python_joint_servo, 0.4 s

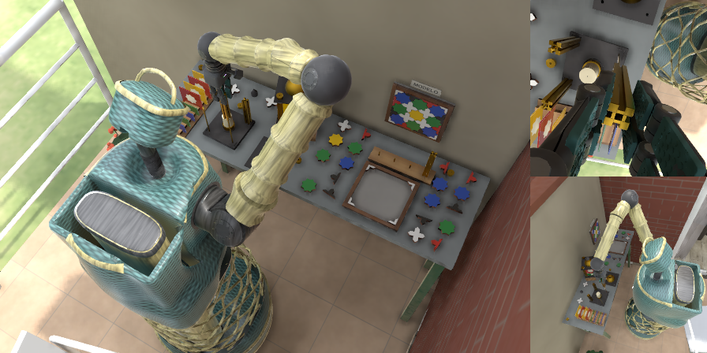R joints 151 21 61 127 -40 -62 -9, 443 51 305, 1 0 -100, -100 4 -1, 19. Torso joints 617. Base. Camera -401 -694 1678, 40 29 -87, 49 -87 -6
arm.servo_j([2.637, 0.359, 1.069, 2.213, -0.706, -1.086, -0.165])
arm.gripper.move(0.019)
torso.move(0.617)
base.move(0.000, 0.000, 0.000)

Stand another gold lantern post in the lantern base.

arm.servo_j([2.630, 0.351, 1.055, 2.224, -0.721, -1.063, -0.158])
arm.gripper.move(0.009)
